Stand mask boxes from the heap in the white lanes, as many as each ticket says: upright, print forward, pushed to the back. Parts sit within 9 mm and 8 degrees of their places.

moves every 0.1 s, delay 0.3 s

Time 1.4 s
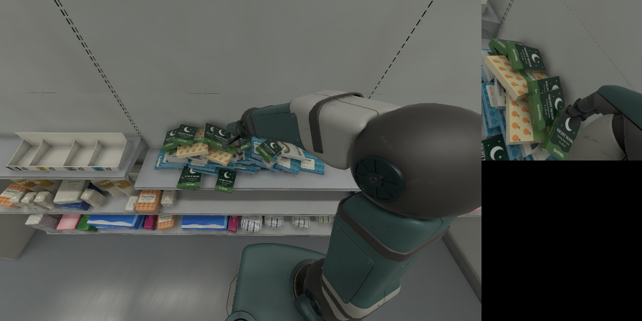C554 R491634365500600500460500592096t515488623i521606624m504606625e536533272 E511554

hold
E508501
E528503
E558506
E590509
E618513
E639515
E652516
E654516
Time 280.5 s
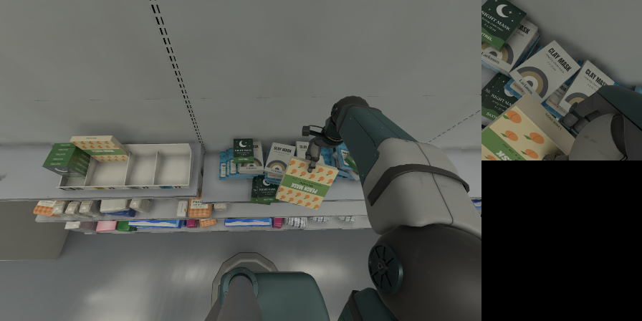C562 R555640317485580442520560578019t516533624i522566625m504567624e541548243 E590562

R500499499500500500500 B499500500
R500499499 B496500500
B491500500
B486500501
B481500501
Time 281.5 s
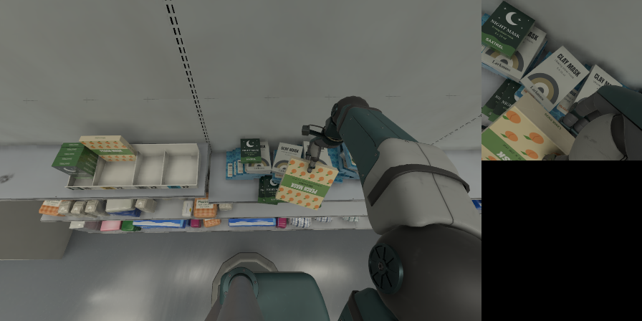C562 R555640317485580442520560578019t516532624i522566625m504567624e540548243 E590562

B456500503
B452500503
B448500503
B445500503
B442500504
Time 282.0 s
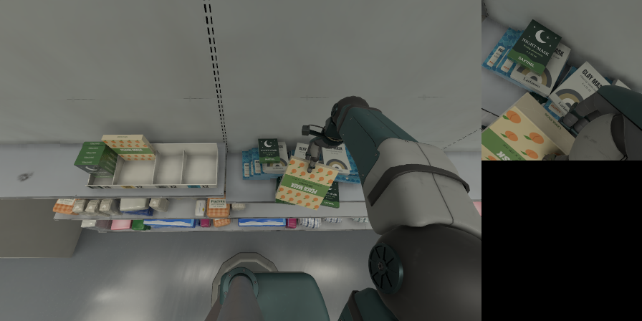C562 R555640316485580442520560578019t516532624i522566625m504567624e540548243 E590562

B439500504
B436500504
B435500504
B432500504
B430500504
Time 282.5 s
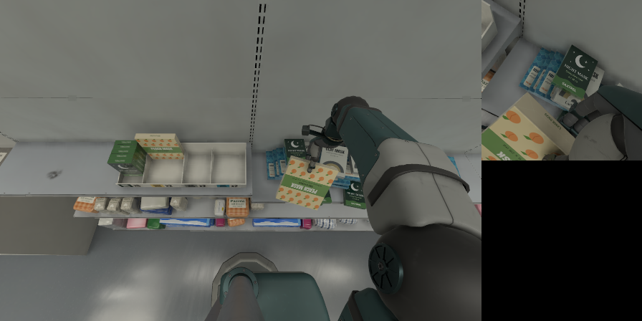C562 R555640316485580442520560578019t516532624i522566625m504567624e544548243 E590562

B428500504
B427499504
B426499504
B425500503
B425500502
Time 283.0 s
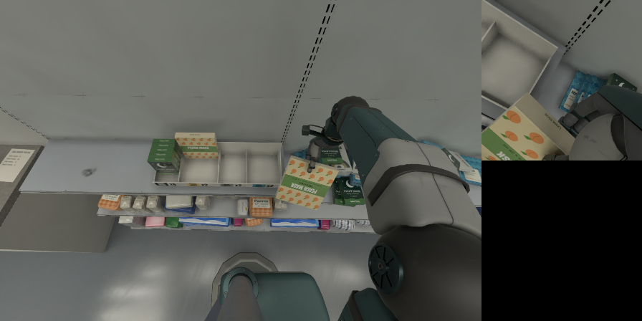C562 R555640316485580442520560578019t516532624i522566625m504567624e541548243 E590562

B425500504
B425499505
B425499505
B426500503
B428500502
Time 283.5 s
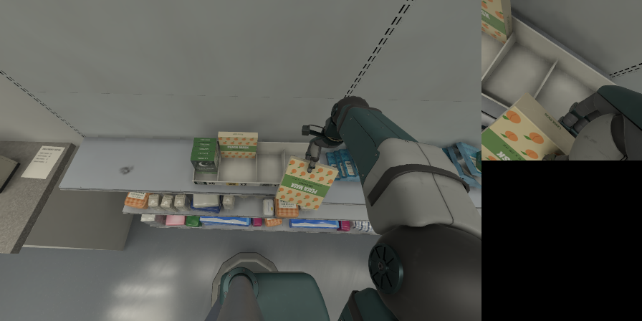C562 R555640316485580442520560578019t516532624i522566625m504567624e541548243 E590562

B429500504
B430500504
B432500504
B435500504
B438500504
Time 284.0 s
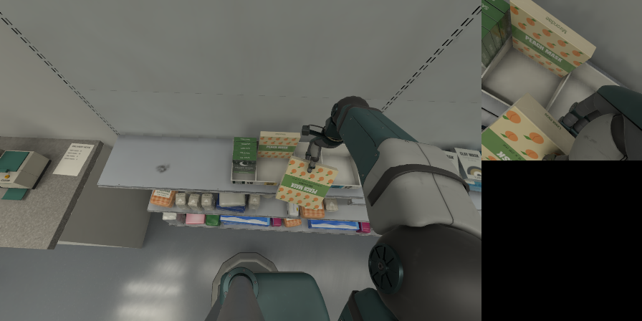C562 R555640316485580442520560578019t516532624i522566625m504567624e541548243 E590562

B440500503
B443500503
B446500503
B449500504
B453500503
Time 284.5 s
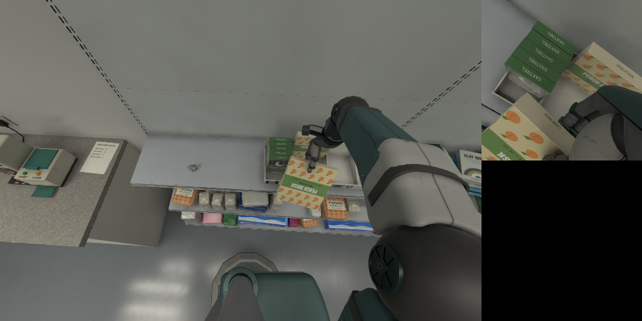C562 R555640316485580442520560578019t516532624i522566625m504567624e541548243 E590562

B458500502
B461500502
B465500502
B469500502
B474500502
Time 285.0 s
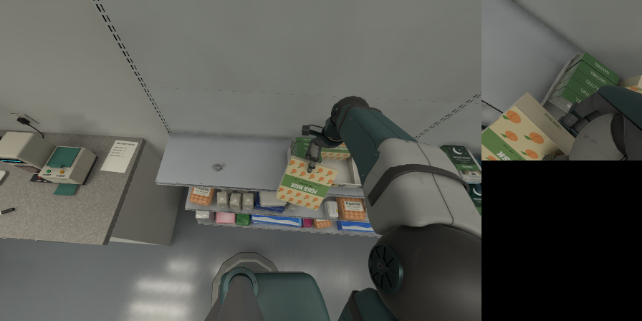C562 R555640316485580442520560578019t516532624i522566625m504567624e541548243 E590562

B478500502
B483500501
B488500500
B493500500
hold
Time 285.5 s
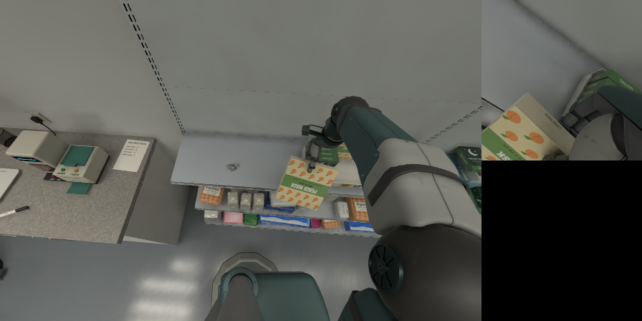C562 R556640316485580442520560578019t516532624i522566625m504567624e541548243 E590562

hold
hold
hold
hold
R487509505500496500500t503521492i499486496m500495499
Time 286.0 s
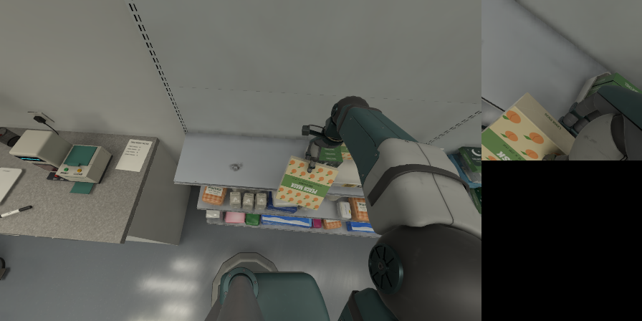C562 R555640316485580442520560578019t516532624i522566625m504567624e541548243 E590562

R473520511500492500500t502518493i499488496
R461529516500490500500t502517494i499488497m500496499
R455533519501488500500t502515495i499489497
R457538519501488500500i499490497
R464541521501490500500t502514495m500497499
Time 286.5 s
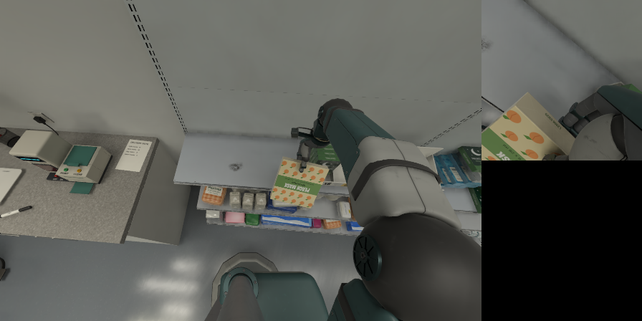C562 R548646320490580441514560579020t515532624i521566625m504568625e538550246 E590562

R479544529500494500500
R493545535500498500500t502513496i500490498
R500544533
R501540526t500512496
R501533517
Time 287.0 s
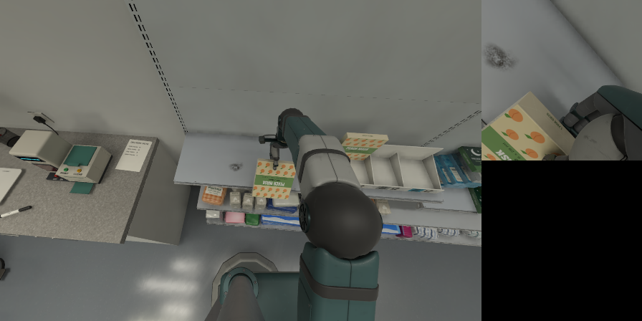C562 R531670335500580440500560580020t517533623i521567625m504568625e531571263 E590562

R501526510
R501516505
R501508502
hold
hold
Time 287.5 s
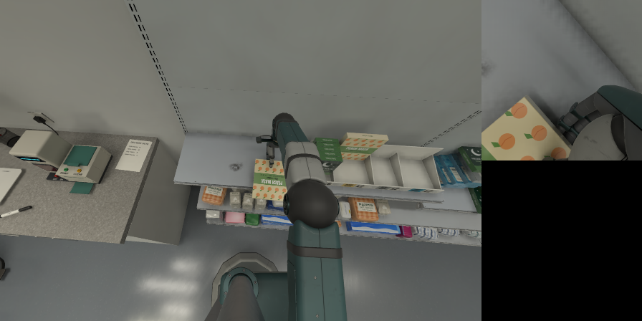C562 R531685343500579439500561579027t516528624i521570626m504570626e531589271 E590562

R501503502t501513497i499490497m500496498
R501503505t500504499i500497499m500499499
R501503509t500499500i500501500m500501500
R501503511t500497500i500502500m500503500
R501501511502500500500t500494500i500506500m500505500
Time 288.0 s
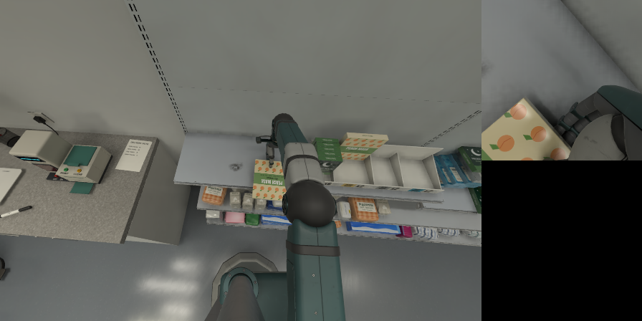C562 R531686345500579439500561579030t515527624i521572626m504571626e531593272 E590562

R501498511t500494501i500504500m500503500
R500492508i500501499
R500485504t500497500m500499499
R500476498501498500500i500499500
R499471490501494500500t500499500i500499500m500499500
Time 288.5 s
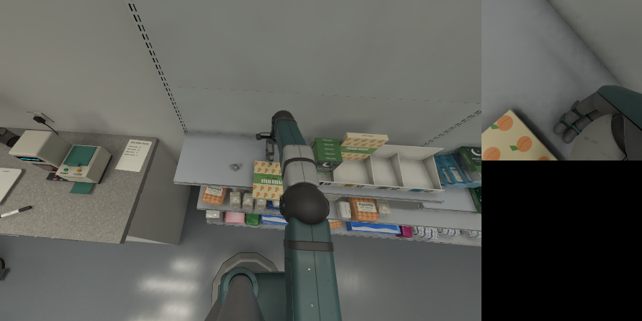C562 R531687350500581441500559581038t515522624i521576626m504575626e531599273 E590562

R497476475503484499500
R495486461504474499500
R494492451505468498500
R494496446505464497500
R495499448505462496500
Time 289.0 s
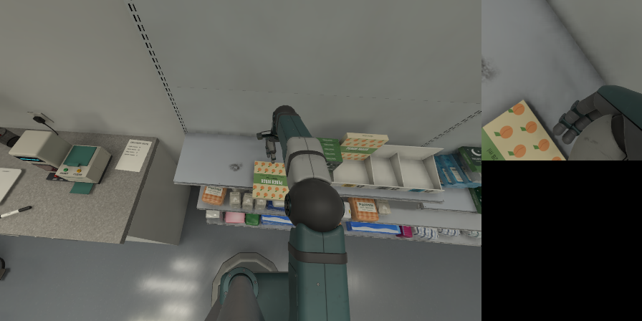C562 R530675341514583446482555581039t515520624i521574625m504574625e529577266 E590562

R495501453505462495500
R495503461505462494500
R497504469506462494500
R498505475506462493500
R498506477506463492500
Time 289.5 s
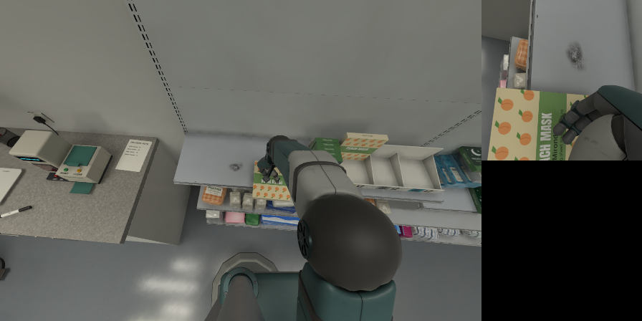C562 R529674317548585479436550558039t515520624i521574625m504574626e526553251 E590562

R499506477506463491500
R500506477506463490500
R500506476506463489500
R501507476507464488500
R501507478507464488500
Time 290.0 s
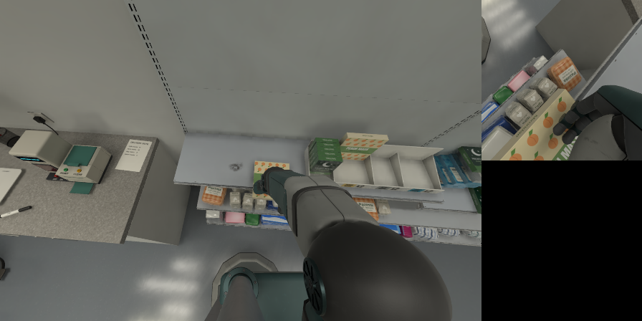C562 R529677307559577524419557515039t515520624i521574625m504574626e524547244 E590562

R502509481507465486500
R503512485508465485500
R504515489508465484500
R505517493508467483500
R505517496507469483500
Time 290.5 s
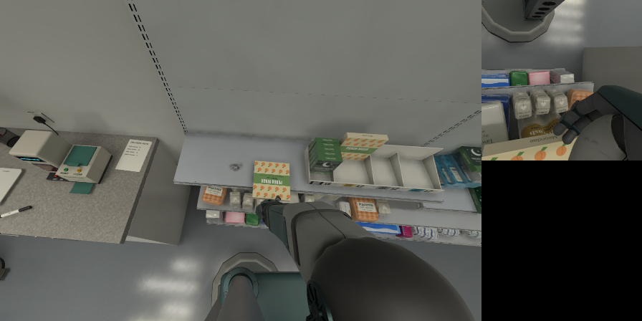C562 R528681297539556573443577472039t515520624i521574625m504574626e523545241 E590562

R505519500506475485500
R505520505505482489500
R503514506503490493500
R501506503
hold
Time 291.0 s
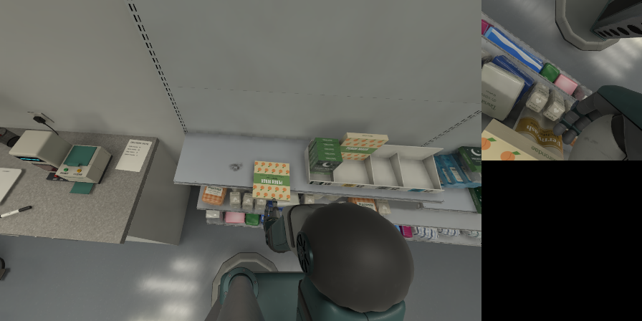C562 R529690297510538592485592463039t515520624i521574625m504574626e525555252 E590562

hold
R502499511
R503498522500501500500
R503499525
R502499522
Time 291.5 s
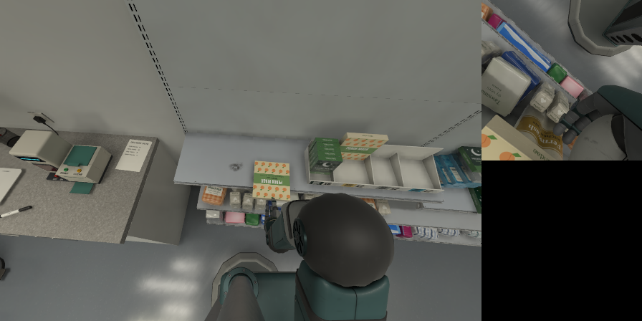C562 R530692299508537593488592464039t515520624i521574625m504574626e526557254 E590562

R501499513
hold
hold
hold
Rt500505500i500495500m500495500
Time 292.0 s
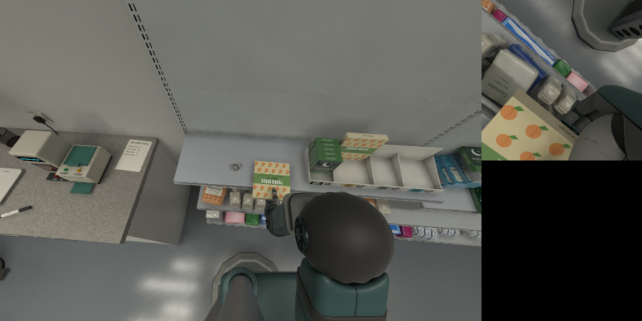C562 R531691308508537592488592464039t515520624i521574625m504574626e526558254 E590562

hold
Ri500495500m500494500
Rt500504500i500495500m500500499
Rt500504500i500495500
Rt500504500i500499500
Rt500504500
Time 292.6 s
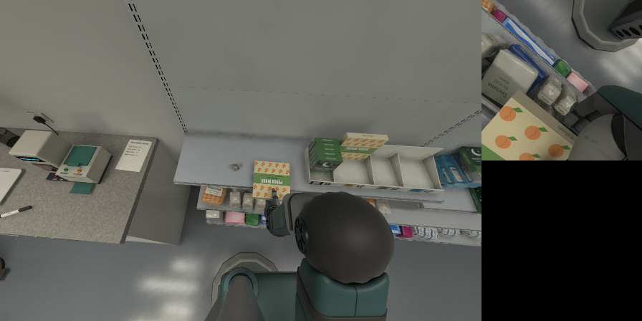C562 R531691308508537592488592464030t515525624i521569626m504569626e526558254 E590562

Rt500504500
Rt499500500i500497499
Rt500508498i499490498m500497500
Rt502518494i499484496m500493499
Rt503525491i499481494m500492498
R500491499496501501500t503524491
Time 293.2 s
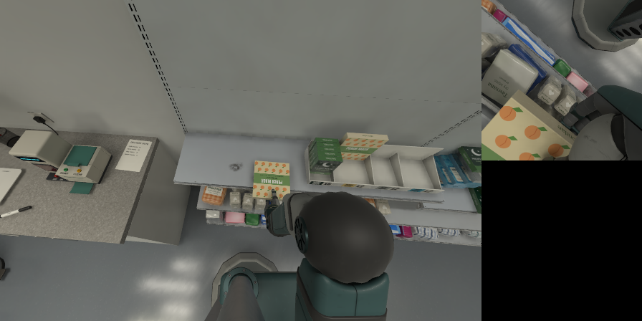C562 R531691308508537592488592464026t515529625i521569626m504571625e526558254 E590562

R500476498489503502500t503525491i499481494m500493498
R499464498484509505500t503524491
R498460501483519508500
R498461505484527510500
R498464509484532509500
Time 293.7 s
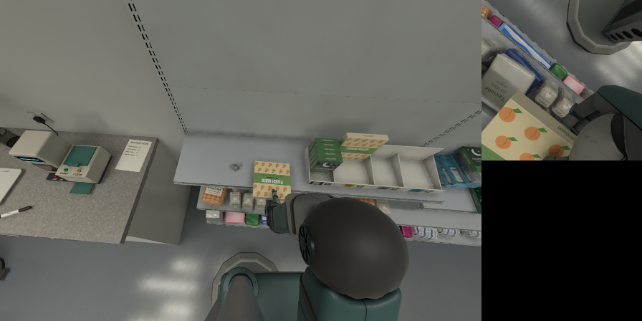C562 R531685307511547588485588455021t515531624i521566626m504569625e526549246 E590562

R497467509486534508500
R497469509489535506500
R498473508492535505500
R499478507496536504500
R499482507499536504500
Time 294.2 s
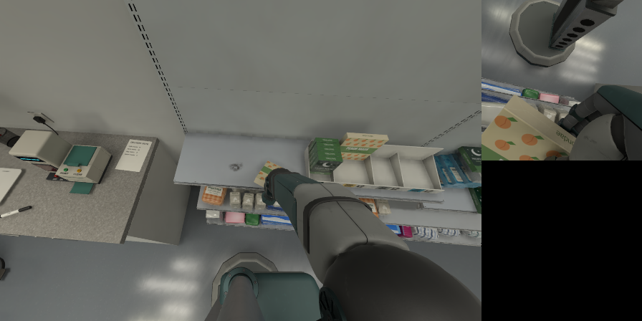C562 R531668309538570560449570450020t514531624i521565625m504568625e525542238 E590562

R500483507500536504500
R500483507500537504500
R501484507500537504500
R501484506500536504500
R501484506500536504500t505524491
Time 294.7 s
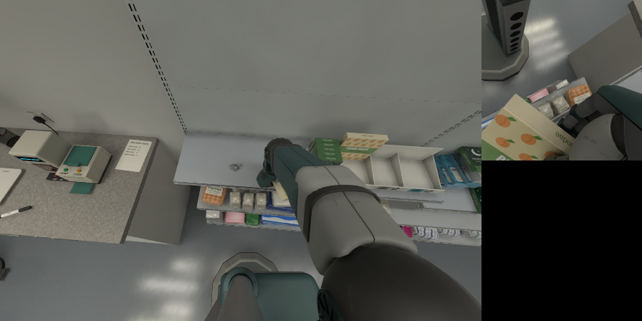C562 R531656312559579516421561495020t514531624i521565625m504568625e525543238 E590562

R502484506501536504500
R503485506502536504500
R503484505505536504500
R503485504510534505500
R503485503515532506500
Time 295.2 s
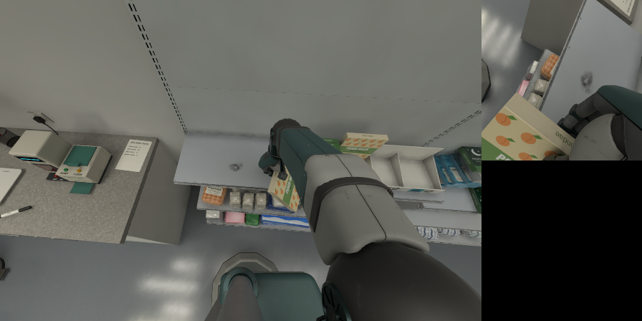C562 R531648314551583477432555549020t515531624i521565625m504567625e527543238 E590562

R503486501518530507500
R504486501521528508500
R504486501522527510500
R503487500521525511500
R503488500521523512500
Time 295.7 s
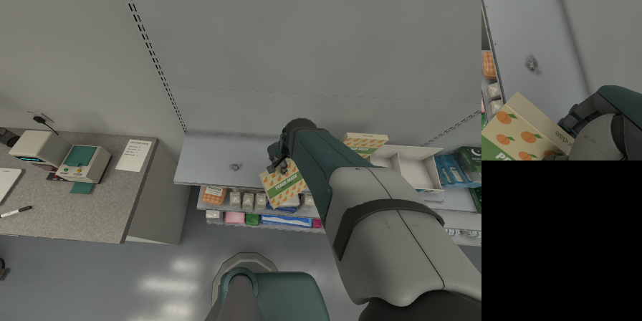C562 R531641316527593473466535587020t516531624i521565625m504567625e528537230 E590562

R503491500516517510500
hold
hold
R500500500500500500500
hold
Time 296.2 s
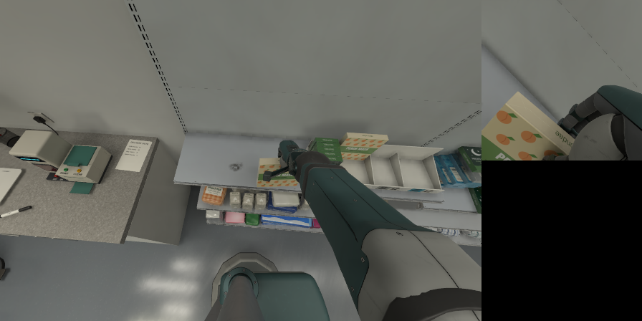C562 R532635318500600505507495600020t516531624i521565625m504567625e529531216 E590562

hold
B503500500
B510500499
B521500497
B533500494
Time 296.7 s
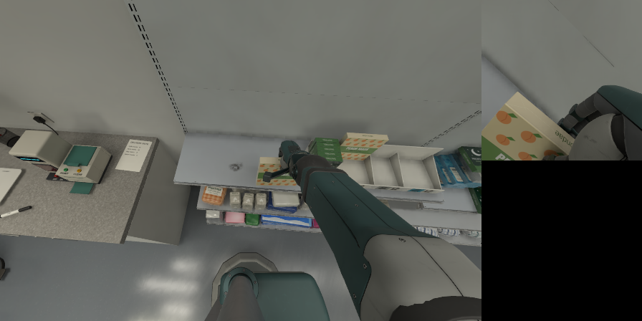C562 R532635318500600505507495600020t516531624i521565625m504567625e529531215 E590562

Rt502524491 B544500492
B552500491
B558499490
B562499489
B565499490
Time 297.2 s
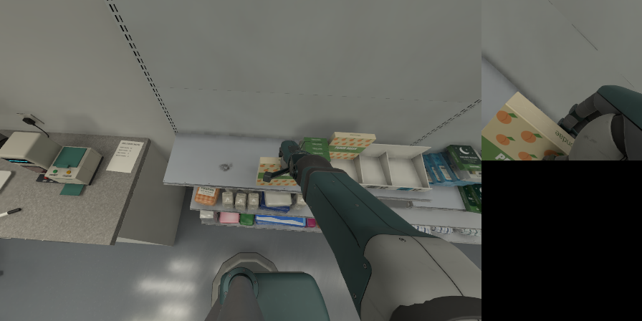C562 R532635318500600505507495600020t515531624i521565625m504567625e532531215 E590562

B566499491
B565499490
B561499491
B555500492
B548500493
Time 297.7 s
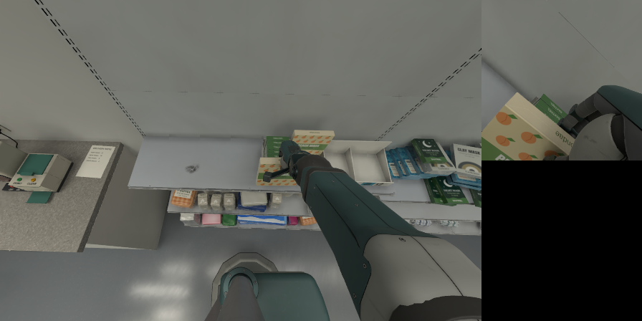C562 R532635318500600505507495600020t515531624i521565625m504567625e529531215 E590562

B539500493
B529500494
B517500497
hold
hold
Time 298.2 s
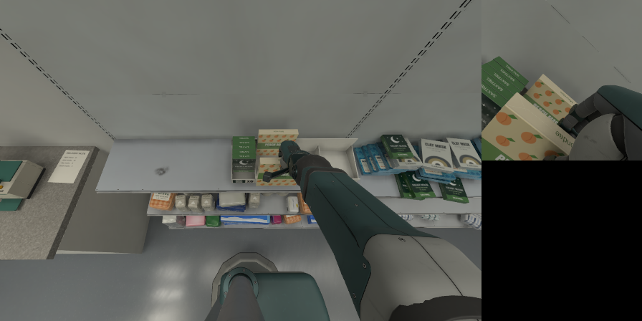C562 R531635318500600505507495600020t515531624i521565625m504567625e529531215 E590562

hold
hold
hold
hold
hold
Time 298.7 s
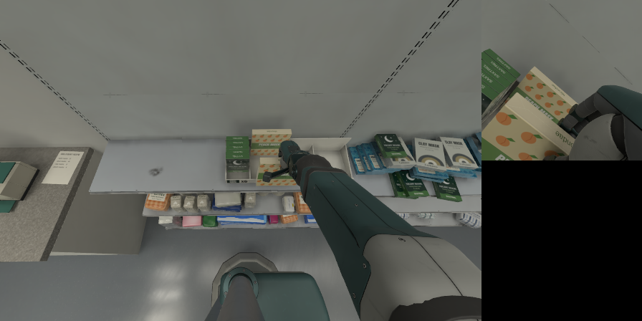C562 R532635318500600505507495600020t515531624i521565625m504567625e529531215 E590562

hold
hold
R500500500502500500500
R493504505511500500500
R488508511520500501500
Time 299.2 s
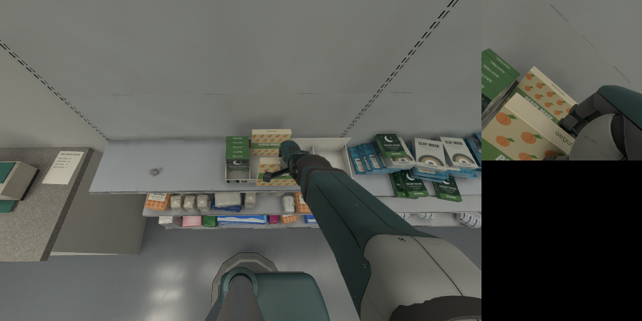C562 R532635318500600505507495600020t515531624i521565625m504567625e529531215 E590562

R492507523516501502500
R498504534507503503500
R502504540502503504500
R503503539501503504500
R502501532500503503500
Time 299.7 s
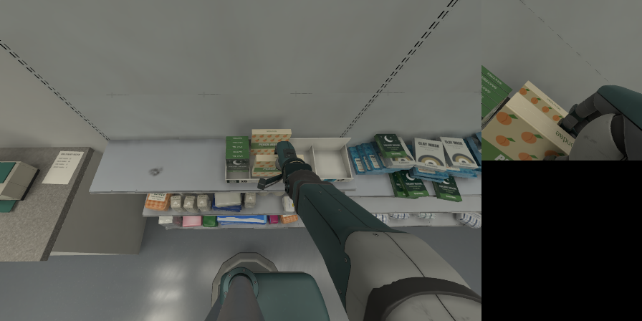C562 R529638326498597526508475596020t515531624i521565625m504567625e528534223 E590562

R502500524500502503500
R502500513
hold
R500499499501500500500
hold
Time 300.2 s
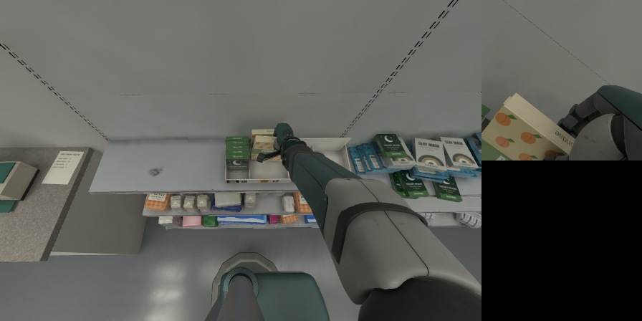C562 R529640343494596526515475596020t515531624i521565625m504567625e529540234 E590562

hold
R500507501501501501500
R500513503
R504512502
R507507501500501500500
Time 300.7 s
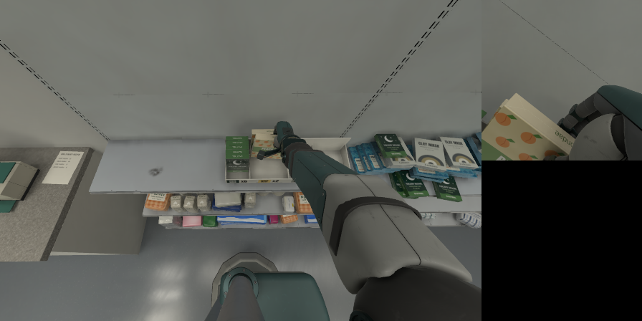C562 R529640344494596527515474596020t515531624i521565625m504567625e529540234 E590562

R504508500500500499500
R499511502500498498500
R493514506500496496500
R491516509500495495500i500483494m501494497
R492515509501495496500
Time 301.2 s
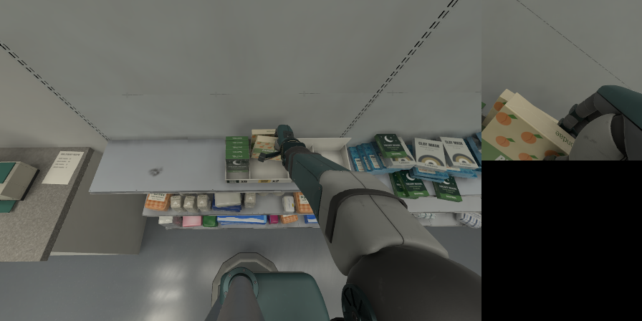C562 R531646345494596527516474595020t515531624i521565625m504567625e530543238 E590562

R495513507501497497500
R497507503
hold
hold
R499501501
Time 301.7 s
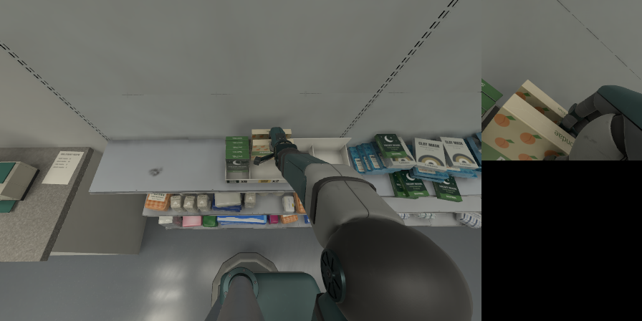C562 R528654349498596527507473596019t515531624i522564625m504567624e529548245 E590562

R499501501499500500500t502518494i499487496m500496498
Rt501506498i500496499m500499499
Rt500499500i500501500m500501500
Rt500497500i500503500m500503500
hold
